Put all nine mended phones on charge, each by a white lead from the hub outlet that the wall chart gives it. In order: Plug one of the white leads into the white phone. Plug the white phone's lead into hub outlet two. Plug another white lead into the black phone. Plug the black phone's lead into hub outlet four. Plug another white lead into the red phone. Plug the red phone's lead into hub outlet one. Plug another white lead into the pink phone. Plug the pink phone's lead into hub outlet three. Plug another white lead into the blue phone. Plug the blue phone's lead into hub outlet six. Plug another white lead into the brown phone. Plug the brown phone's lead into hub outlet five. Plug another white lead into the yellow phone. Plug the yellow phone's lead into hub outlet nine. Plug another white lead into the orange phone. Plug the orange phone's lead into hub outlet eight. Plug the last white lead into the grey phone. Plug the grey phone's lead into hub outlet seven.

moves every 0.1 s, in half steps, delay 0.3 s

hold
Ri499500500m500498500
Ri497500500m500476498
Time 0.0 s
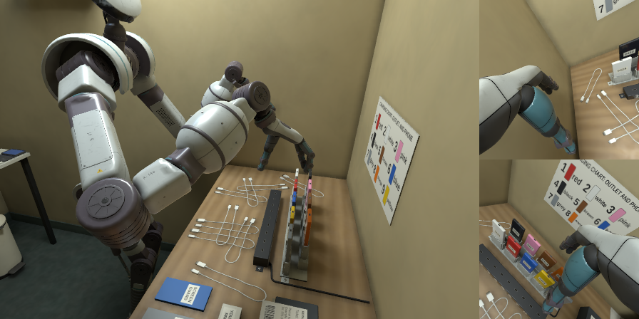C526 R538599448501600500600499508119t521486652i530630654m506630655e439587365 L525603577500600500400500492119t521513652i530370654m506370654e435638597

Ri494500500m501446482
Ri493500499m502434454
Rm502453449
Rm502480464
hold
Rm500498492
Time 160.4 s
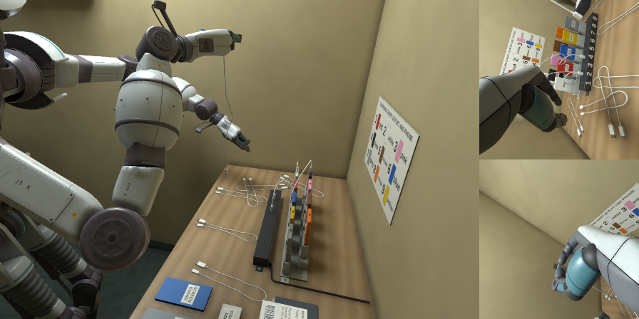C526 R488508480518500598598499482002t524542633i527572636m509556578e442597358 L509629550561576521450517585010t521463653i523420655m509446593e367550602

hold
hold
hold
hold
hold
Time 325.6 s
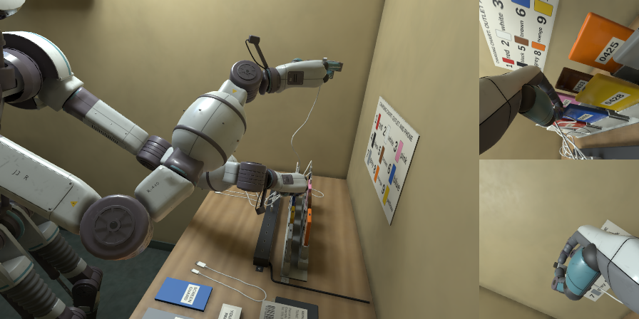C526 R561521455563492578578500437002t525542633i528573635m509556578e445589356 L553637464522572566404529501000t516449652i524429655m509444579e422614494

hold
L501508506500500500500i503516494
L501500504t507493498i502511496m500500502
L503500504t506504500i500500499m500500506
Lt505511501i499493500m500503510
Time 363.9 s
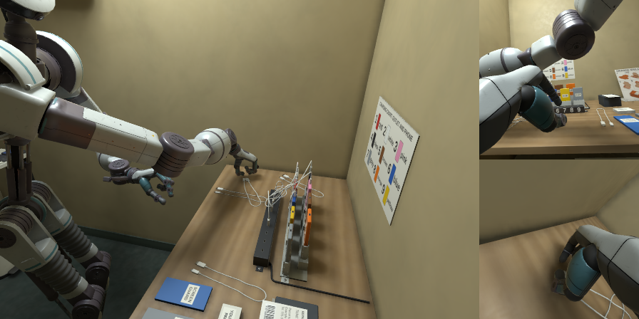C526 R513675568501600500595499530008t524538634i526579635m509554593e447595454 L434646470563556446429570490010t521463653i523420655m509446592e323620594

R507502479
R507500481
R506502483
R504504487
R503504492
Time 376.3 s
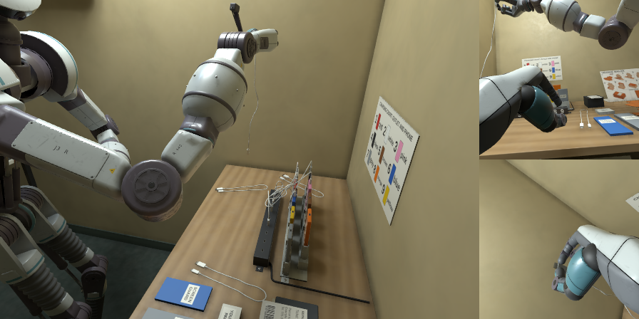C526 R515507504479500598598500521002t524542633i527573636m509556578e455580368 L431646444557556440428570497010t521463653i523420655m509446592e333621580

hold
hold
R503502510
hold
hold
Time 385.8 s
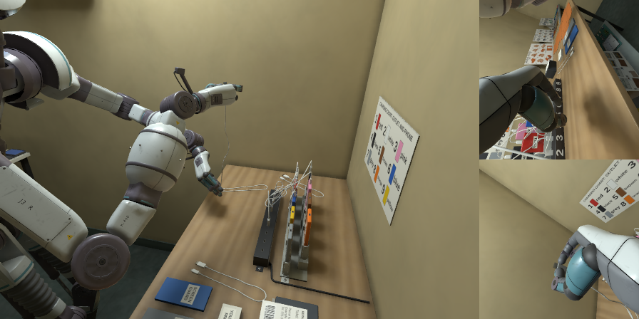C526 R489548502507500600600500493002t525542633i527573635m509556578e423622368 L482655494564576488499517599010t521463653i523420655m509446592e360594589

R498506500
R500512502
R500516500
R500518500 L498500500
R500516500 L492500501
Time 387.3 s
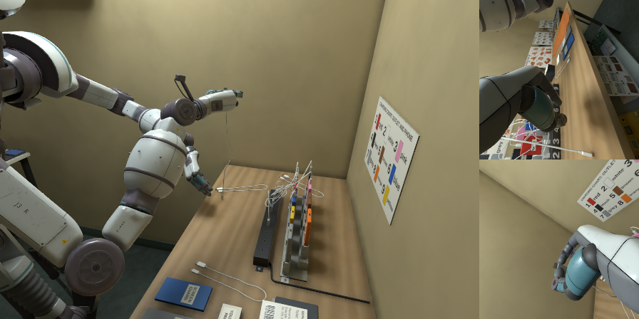C526 R489553501507500600600500493002t525542633i527573635m509556578e420624366 L471655500564576488499517599010t521463653i523420655m509446592e350588594

L538500541
L532500524
L522500513
L511500504
hold
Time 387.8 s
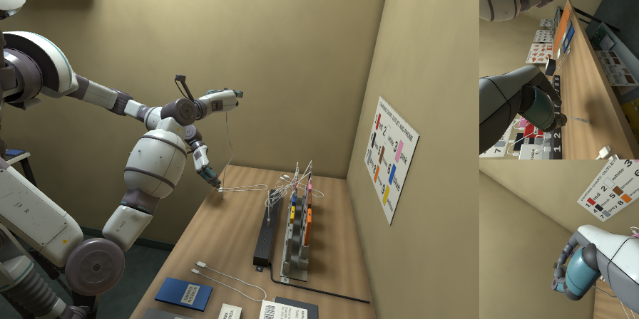C526 R489553501507500600600500493002t525542633i527573635m509556578e420624366 L480655512564576487500517599010t521463653i523420655m509446592e351589594

hold
hold
L493510505505506503500
L488522512509514507500
L482542517516524510500e521500495
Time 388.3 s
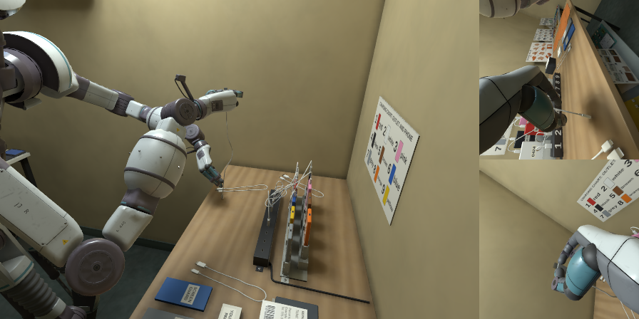C526 R489553501507500600600500493002t525542633i527573635m509556578e420624366 L482655513564576487499517599010t521463653i523420655m509446592e352590593

L482558515520530513500e535506489
L497558508518526512500e544516480
L512550498512518510500
L523532493507510507500
L527520492
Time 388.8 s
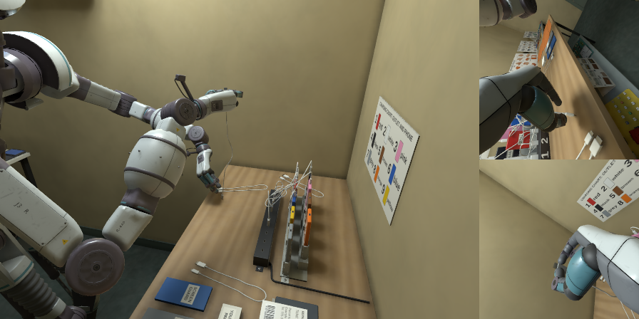C526 R489553501507500600600500493002t525542633i527573635m509556578e420624367 L478667516554583486519504598010t521463653i523420655m509446592e358591591

L519510493
L512506496
L506502499
hold
hold
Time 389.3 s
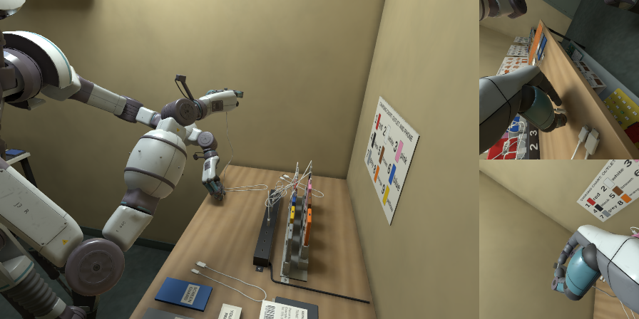C526 R489553501507500600600500493002t525542633i527573635m509556578e420624366 L483672515551585486523502597010t521463653i523420655m509446592e365596586

L501500496504504501500t501498500i500501500
L503500493508508501500t500495500i500505500
R500500500
Lt500496500i500505500
Lt500496500i500505500
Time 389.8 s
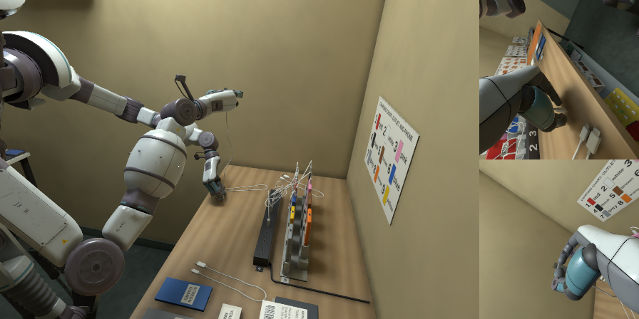C526 R489553501507500600600500493002t525542633i527573635m509556578e420624366 L483672514550586487526499596007t521461653i523422655m509446592e367596585

Lt500496500i501505500
Lt500496500i501505500
Lt500496500i501505500
Lt500499500i500502500
Lt500496498i500505498m500500499
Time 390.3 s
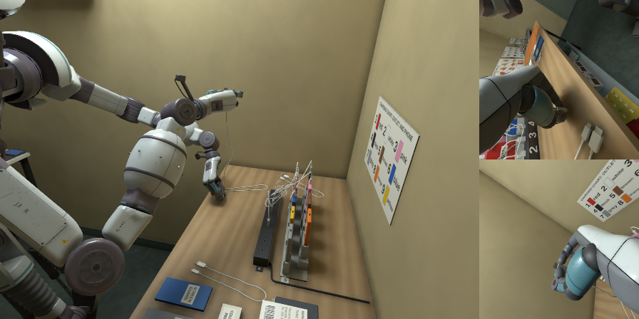C526 R489553501507500600600500493002t525542633i527573635m509556578e420624366 L484672514550586487527499596000t521455653i524429655m509446592e368596585

Lt501492497i501508497m500500496
Lt502489496i502510496
Lt501490497m500500496
R500498500t501508497i501493497 L500498500t501488497i502511496m500500496
R499494506500502500500 L500488500500494500500t501487496i502513495m500500496
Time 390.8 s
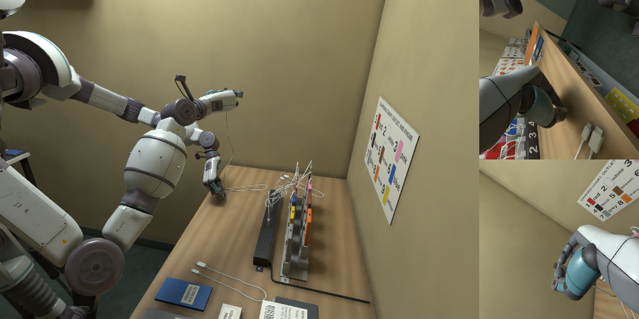C526 R489553501507500600600500493002t525542633i527573635m509556578e420624366 L484672514550586487527499596000t521454653i525431655m509446589e368596585

R496486513500508500500 L500474500498486500500m500500496
R492474525498516500500e506504552 L498450498498474498500m500500496
R489462534498522500500e521490560 L500430498496462499500m500500496
R496448527500526500500e534472554 L506416489496454499500
R507446517500526500500e548456537 L515416480494452499500m500499497
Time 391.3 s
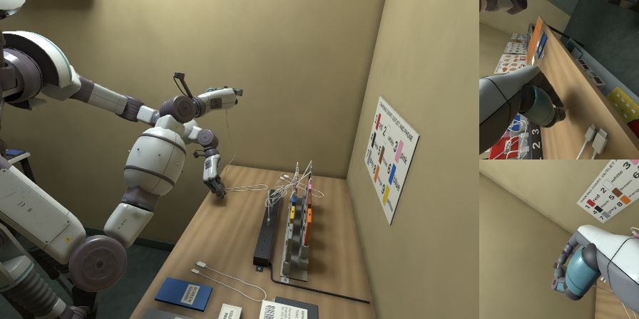C526 R489550504513500599599500487002t525542633i527573636m509556578e421625373 L484667514551586492516499599000t521453653i525431655m509446583e365593588

R525444494500524500500e558440510 L529422465493454497500e504500499
R545444473500520500500e564426481 L542430454495456497500e521528479
R560440455500516500500e560424465 L556432443495454497500
R568436442498514500500e546436467 L568432438495452497500
R573438435498514500500e534448473 L571436431495452497500
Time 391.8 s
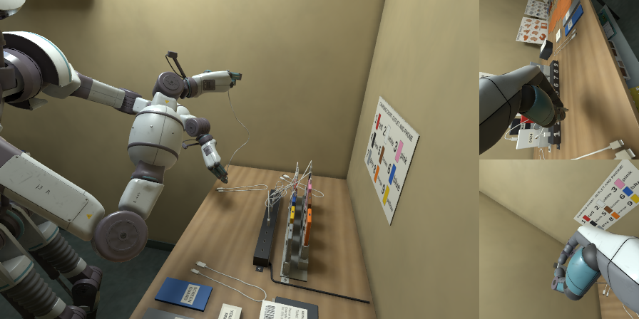C526 R494535505534500594594500466002t525542633i527573636m509556578e434612379 L490645508552585511473504596000t521453653i525431655m509445579e365589590

R575434432500514500500e531450475 L571434431495452497500
R573436433500514500500e524460486 L571434431495452497500
R573438433500514500500e520468495 L573436431497452496500
R575446431500514500500e518466487 L573448431498454498500
R578458426500512500500e514466474 L574458429498460498500
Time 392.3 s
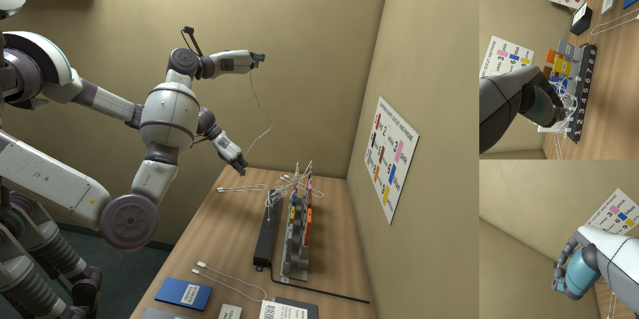C526 R514518488546500589589500454002t525542633i527573636m509556578e444597372 L509627491545585528434510575000t521453653i525431655m509445579e386605569

R579472420500512500500e509472464 L578474424500464498500
R579486418500510500500e504480459 L580488422500468498500
R581496416500510498500e500486456 L580496422500470498500
R580500414500510500500e498488458 L580500424500472498500
R580500414500508500500e498486462 L580502426500474498500
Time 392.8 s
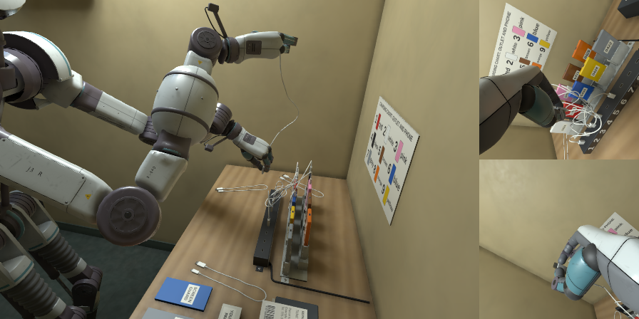C526 R536508467555500584584500445002t525542633i527573636m509556578e447589364 L529617473533586540412513545000t521453653i525431655m509445579e411609538

R579502418500508500500e499484464 L580504426500476498500
R576506428502508500500e500486474 L575506434500478498500
R571512443502506500500e500488486 L569512449500482498500
R560518467500504500500e501494496 L560520469500490498500
R547518487e503496506 L548522485500496498500
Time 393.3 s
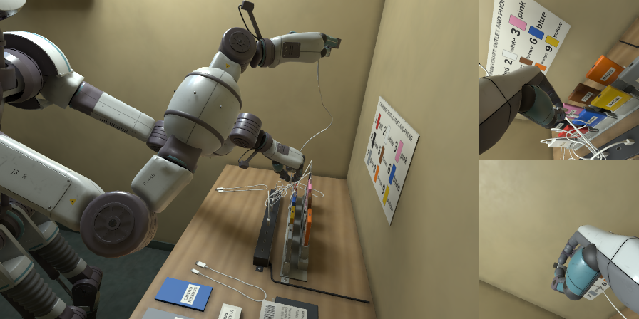C526 R559508445561500579579500439002t525542633i527573636m509556578e447584354 L551617454523586545403514522000t521453653i525431655m509445579e429602507

R532520499 L530524498
R519510503 L518514501
R507506503 L508510501
hold
hold
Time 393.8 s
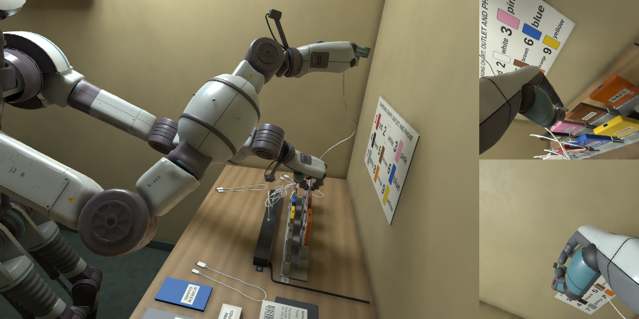C526 R571512440562500579579500438002t525542633i527573636m509556578e447583354 L563621450521586546402515516000t521453653i525431655m509445579e434596495

hold
hold
Rt500508496i501492496
Lt503487496
hold
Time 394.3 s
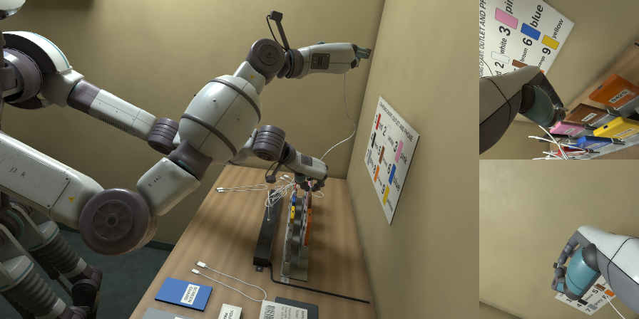C526 R571513440562500578578500438002t525542633i527573636m509556578e447583355 L563622450521586546403515517000t521453653i525431655m509445579e434596495

hold
L500502498498498502500
L500506498498496502500
L500508500498496502500
L500510500496498503500
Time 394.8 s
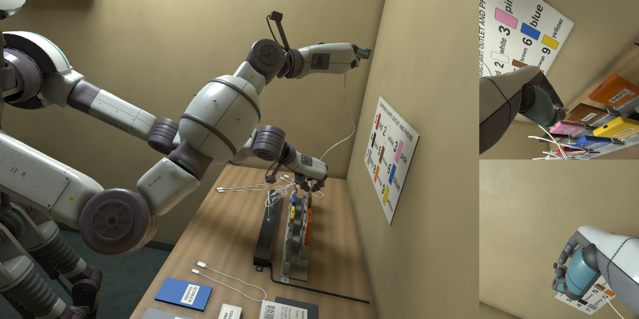C526 R571513440562500578578500438002t524542633i527573636m509556578e447584355 L563622450520587546402514516000t522453653i525431654m509445579e434596495

L503508504496498501500
L505506507496500501500
L505504507
L505504505
L503504504
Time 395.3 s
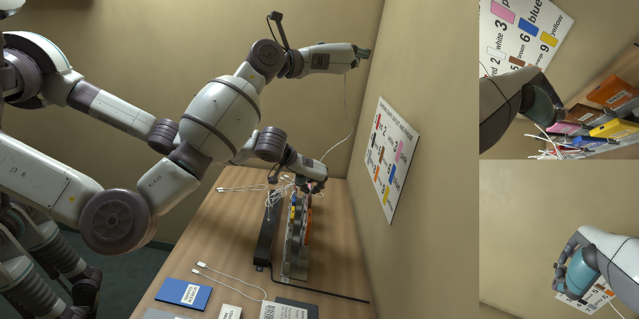C526 R571513440562500578578500438002t524542633i527573636m509556578e447584355 L563624450518588543402513514000t522453653i525431654m509445579e434596494

L503504504
L502502502502500500500
L500502502506500499500
L497502496516500496500
L497506490523498493500
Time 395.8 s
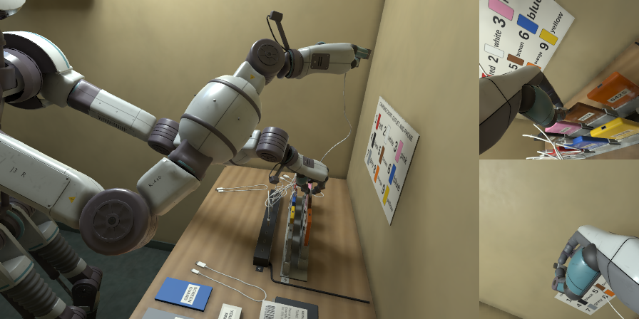C526 R571513440562500578578500438002t524542633i527573636m509556578e447584355 L564625451518588544402513514000t522453653i525431654m509445579e434596494

L496506484525500492500
R502500498 L496508486523500493500
L497506492516500496500
hold
hold
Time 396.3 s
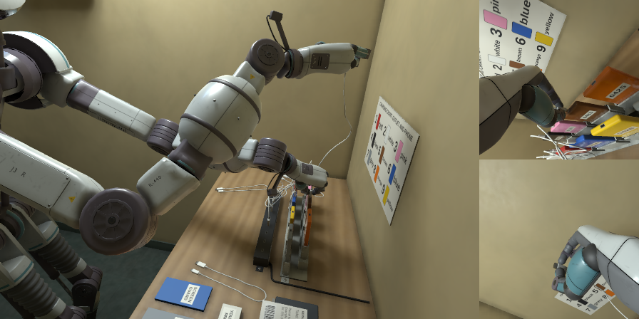C526 R571513440562500578578500438002t524542633i527573636m509556578e447583355 L564626450523577559403516516000t521453653i525431655m509445579e434596491

hold
hold
hold
Li502514495
L498502502t503486495
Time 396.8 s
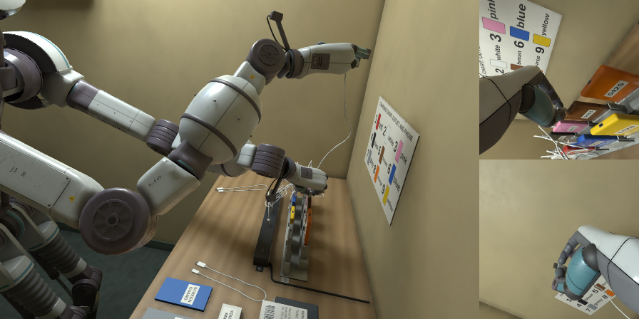C526 R571513440562500578578500438002t524542633i527573636m509556578e447583355 L563626450523575561403516517000t521453653i525431655m509445579e435596490

L496504501
L496504499
L497506496500498500500
L499506496
L500506498
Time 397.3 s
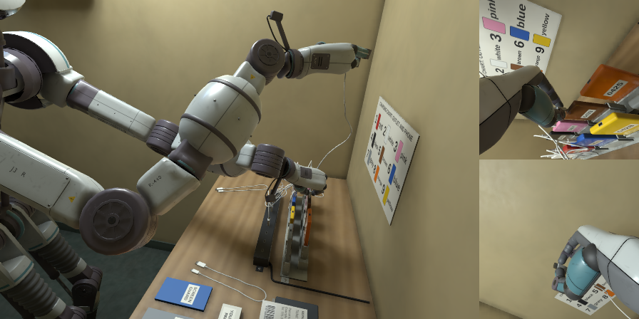C526 R571513440562500578578500438002t524542633i527573636m509556578e447583355 L563626450523576561403516517000t521452652i524431655m509445579e434596490

L500508502
L500508502498498500500t502487495i503516494
L500506502
L500506502500500500500
hold
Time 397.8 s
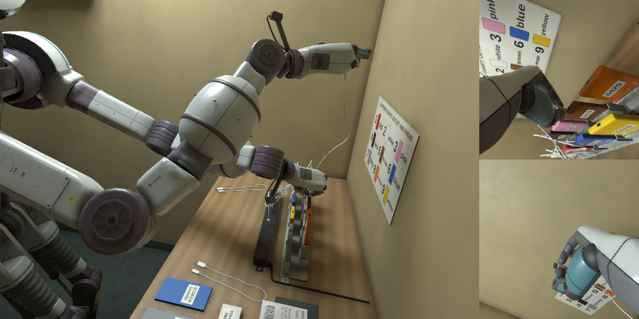C526 R571513440562500578578500438002t524542633i527573636m509556578e447583355 L563626449523575562403517515000t521452652i524431655m509445579e434596490

hold
hold
hold
L496510503497502494500t503484495i503518493
L495514505496502488500t503482494i503520492
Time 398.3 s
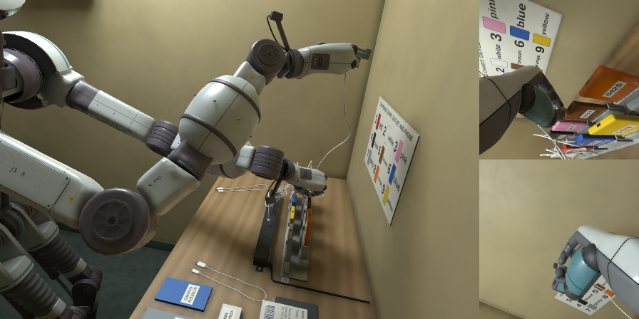C526 R571513440562500578578500438002t524542633i527573636m509556578e447584355 L563626449523575562403517515000t520452652i525431655m509445579e434596490

L495516507497500490500t504482494i503521492
L497518505
R502500500 L498518502500498498500
L498520502500498498500
L500520502
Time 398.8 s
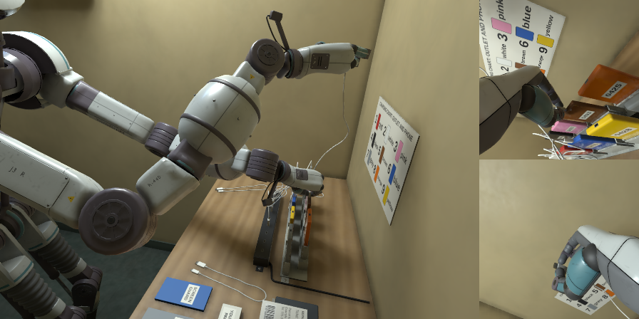C526 R570512440562500578578500438002t524542633i527573636m509556578e447583355 L562627450529575560404524516000t519450652i524430655m509445579e432600493

L501520504
L501518508
L503518510t507486495
L503514508
L501514504
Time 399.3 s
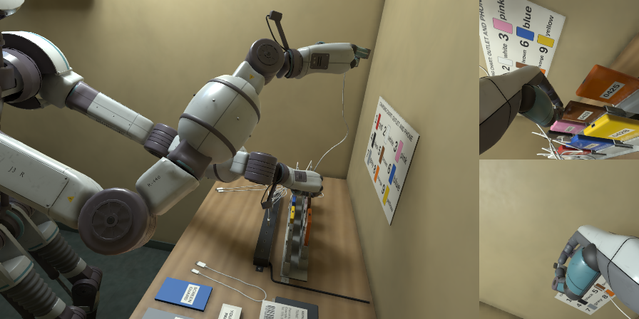C526 R570513440562500578578500438002t524542633i527573636m509556578e447584355 L562629449529574560405526515000t517449651i524429656m509445579e431601493

hold
hold
Lt508486495
hold
hold
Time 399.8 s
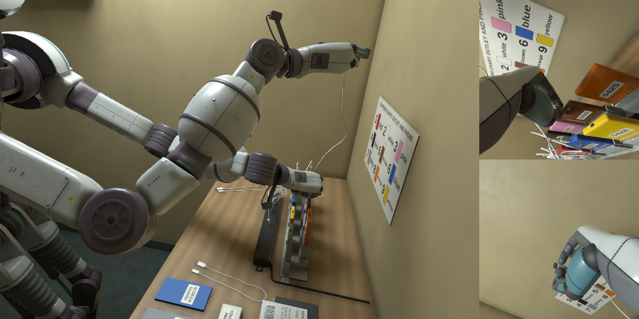C526 R570512440562500578578500438002t524542633i527573636m509556578e447583355 L562629450530574560405526515000t517449651i524429655m509445579e431601493

L501508504501500506500t507489497i503517494
L502504502502502512500t502496499i501506498
L504500501502502514500t499500500i500499500
L504496499502500512500t500501500
L501494496501500508500
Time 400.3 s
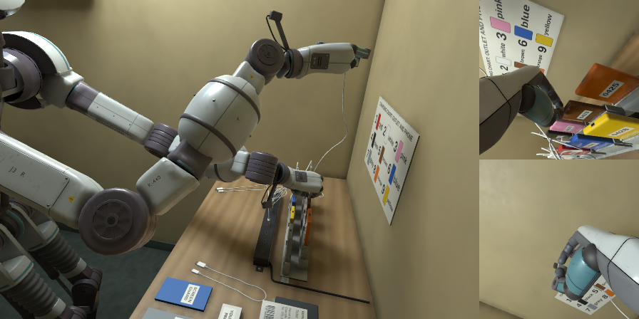C526 R571513440562500578578500438002t524542633i527573636m509556578e447584355 L562629450527575560404522516000t518450652i524429656m509445579e432600492

L497492490i500500499
L492490485t500502499i499498499e504494497
R500504500 L483486480496500499500t501508500i499493499m500501503e501500504
L463484485490500499500t503513501i499490499m500500505
R500506500 L441482496482500499500i499492500m500503507
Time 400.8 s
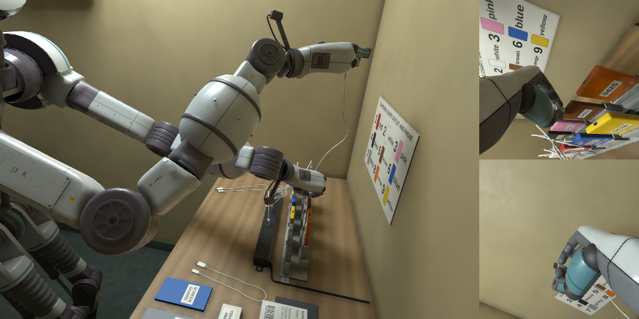C526 R571512440562500578578500438002t524542633i527573636m509556578e448583355 L562627448523576561403516517000t517452652i524426655m509445579e434597490

R500510502 L415482512473500498500t502507501i499497500m500501508
R498510502 L397482525465500497500t501503501m500499505
R498508502 L388482533461500498500i500501500m500498504e430572585
R498510502 L386484535461500498500m500500503e423566582
R497516505500502500500 L396486535457500498500t501500500m499500503e417562571
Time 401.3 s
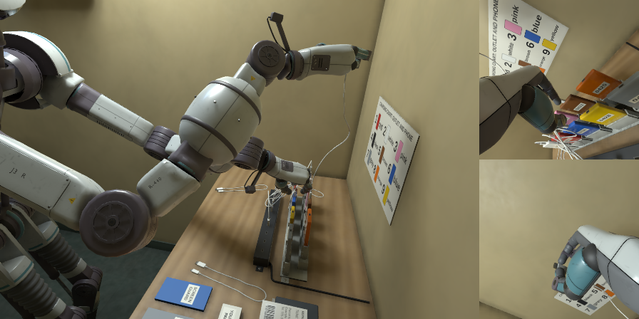C526 R571514440562500578578500438002t524542633i527573636m509556578e447584355 L543621447526586544403523513013t520465653i523417655m509446588e424610504

R491520505500504500500 L410486535453500499500m499500502
R485526510500506500500 L431488536449502497500m500500502
R480532517500506500500 L449490536447502496500
R477534522500506500500e488532514 L461492536443500496500
R475534522500508500500e488532516 L467492535441500496500
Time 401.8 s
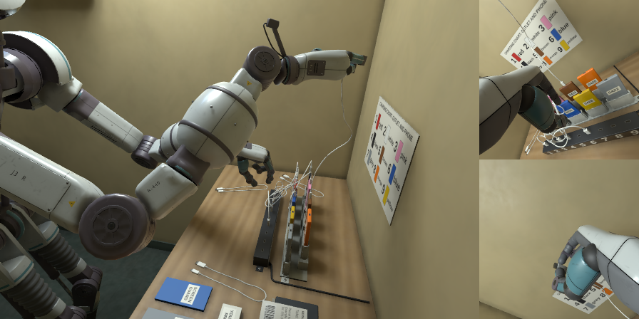C526 R569518441564500577577500436002t524542633i527573636m509556578e445588356 L517617454531595504405531504013t521466653i523418655m508446592e401626522

R473536520500508500500e484534518 L469494535441502494500
R473536520500508500500e483536521 L469494535440502493500
R473536522500508500500e483534523 L467494535438502493500
R473540524500508500500e483536523 L466498533439502495500
R473538522500508500500 L470498533439502495500
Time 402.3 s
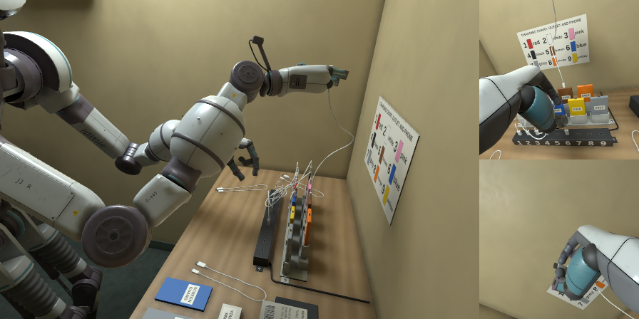C526 R562527446569500572572500431002t524542633i527573636m509556578e442597361 L508613461535582455407533487013t521466653i523418655m509446593e378638530

R473540520500508500500 L472498530440502493500
R467544521500508500500 L478500527440500493500
R461550522500510500500e473540520 L483500525438500493500
R453554521500510500500e466544519 L491500522438502493500
R446558520500512500500e460550520 L501500520438502493500e469502509
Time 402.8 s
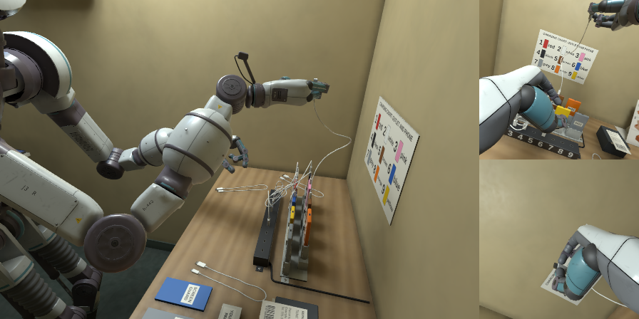C526 R554538452574500567567500426002t524542633i527573636m509556578e436608367 L500610468538543418408527472013t521466653i523418655m509446593e356645532

R444562520500512500500e458550520 L507500519441502494500e479518465
R446562518500510500500e456550518 L509502517443500496500e482532418
R444564518500510500500e455548521 L508500511443500494500e488534393
R442566519500512500500e451548521 L507500509440500493500e494528392
R440568519500512500500e449546522 L508500511440500493500e499524385
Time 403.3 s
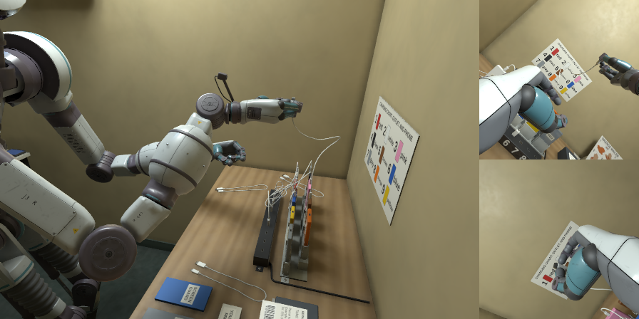C526 R539553457581500559559500419002t524542633i527573636m509556578e425620371 L499607473537492408409514462013t521466653i523418655m509446593e347649525

R438568521500512500500e448544520 L510498511441502494500e508520361
R440568521500512500500e448542520 L509498505441502494500e513510351
R444568518500512500500e448538520 L508496499441502494500e514502377
R454562515500510500500e456532515 L513490490447500494500e517496411
R466556513500506500500e463526509 L517486479453500495500e520494426
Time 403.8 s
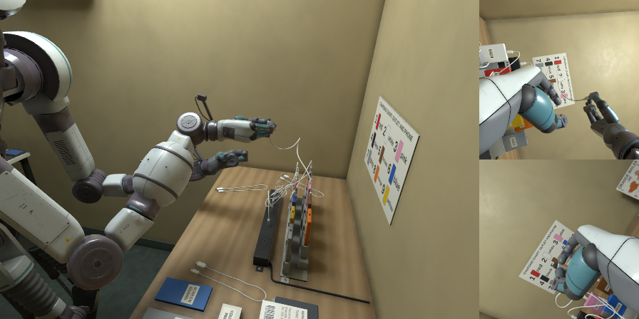C526 R523571461587500550550500413002t524542633i527573636m509556578e412633377 L501604476534442426408498460013t521466653i523418655m509446593e348654492

R479546509500504500500e472518504 L520482469461502496500e521490436
R490534503e482510499 L519482463469502498500e521490446
R498520500 L515486467480500499500e515492461
R500514500 L509492477488500500500e509494478
L504494489e504498489
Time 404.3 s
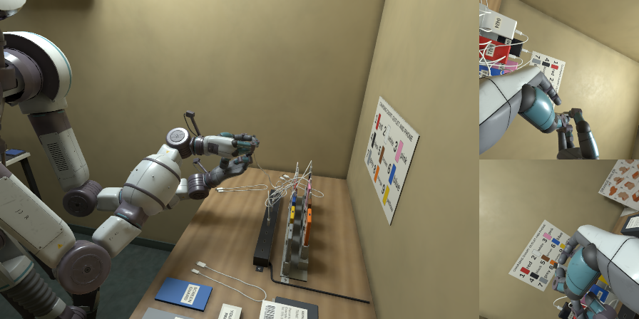C526 R515585464590500545545500410002t524542633i527573636m509556578e402639379 L505599472530416454408486464013t521466653i523418655m509446593e354653473

L502496498e504500497
Le500500502
hold
hold
hold
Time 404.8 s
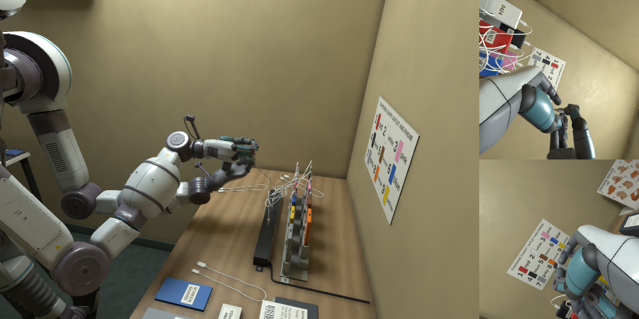C526 R515586464589500545545500411002t524542633i527573636m509556578e402639378 L507598469530414459408485465013t521466653i523418655m509446593e355652470

R500502500
R500502500 L500500500
hold
L500502500
hold
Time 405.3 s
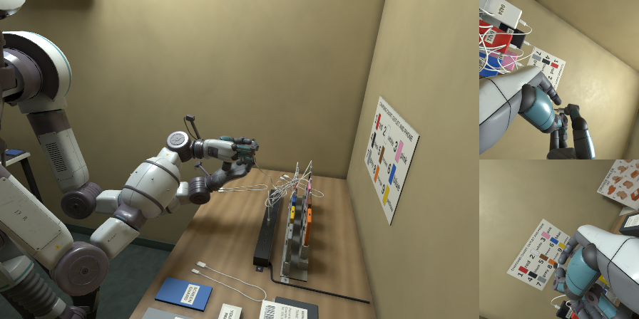C526 R515587464589500545545500411002t524542633i527573636m509556578e402639378 L507598469530414459408485465013t521466653i523418655m509446593e355652470

hold
hold
L506500497498496502500t500497500i500502500e503498492
L515500494497492505500t500496500i501504500e508496483
L522496487495492505500t500499500i500501500e515494476
L527492480495492505500t500495499i500505499m500500499e519492475
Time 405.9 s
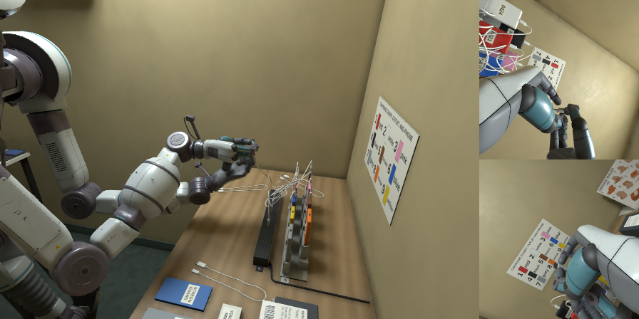C526 R515587464589500545545500411002t524542633i527573636m509556578e402639378 L507598469530414459408484465013t521466653i523418655m509446593e355652469

L521486481497494505500t500499500i500501500m500499500e516494488
L514480486t500498500i500502500e510498503
L505482493t500491498i501508498m500500497e508500511
L501488496t500502500i500499500m499500500e504502512
L500494498t499505501i499498501m500500501e501500506
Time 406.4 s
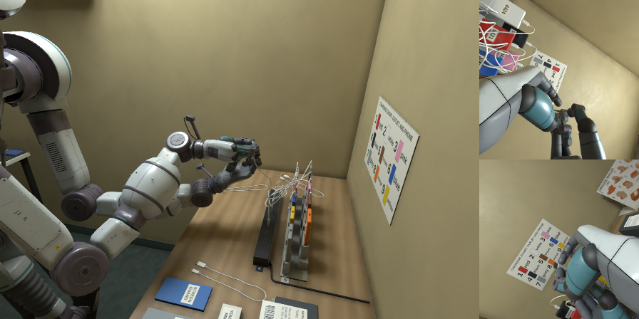C526 R515587463590500545545500410002t524542633i527573636m509556578e402639378 L513596465536414464411480460006t522461653i523422654m509446593e359650466

Lt499508502i499496502m500500502e500500502
Lt499507502
Lt499507502
hold
Lt500506501
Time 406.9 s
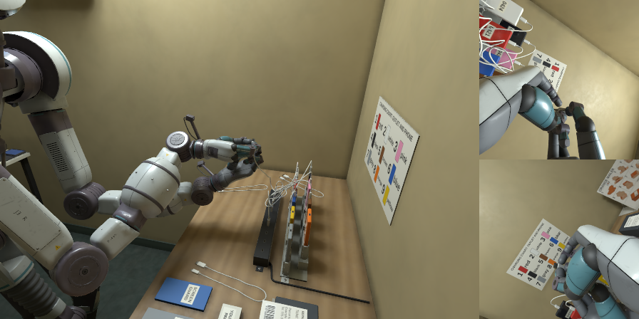C526 R515586463589501545545500411002t524542633i527573636m509556577e402639378 L513594464536414464411480460004t521459653i523422655m509446593e359650468

Lt500506501
hold
Lt500504501i500502500
L499498496t500497500i501506500
L499500494498502500500t500495500i501507500
L497500494t500495500i501507500
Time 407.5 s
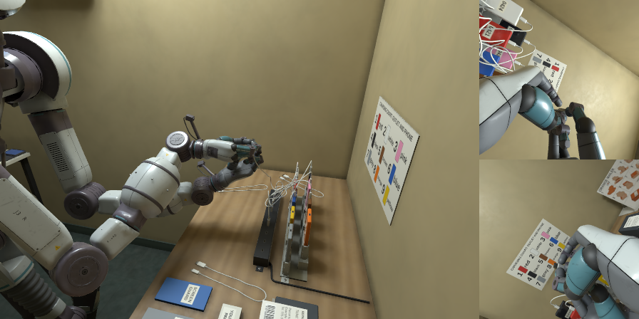C526 R515587463589501545545500411002t524542633i527573636m509556577e402639378 L513594465536414464411480460005t521460653i523423655m509446593e360650468

Lt500496500i501507500
L500500498t499498500i500502499
Rt501507497i502491495 Lt500495499i501508498m500500499
Lt500490497i502513496m500500496
Lt501485496i503516495
